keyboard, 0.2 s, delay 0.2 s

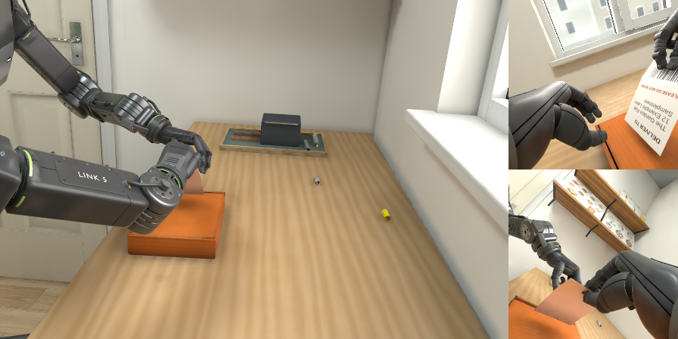R -123 312 814, 6 59 81, 17 -80 57, 0, tips 12 34 104, 20 41 105, 4 44 105, -9 36 47, -18 35 43. L -108 357 935, 37 80 -47, -90 43 2, 18, tips 12 -24 105, 20 -54 105, 5 -54 105, -8 -34 56, -18 -33 50. Base. Camera 443, 2 35 94, 100 -5 0

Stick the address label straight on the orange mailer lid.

R> a1 f10 s5
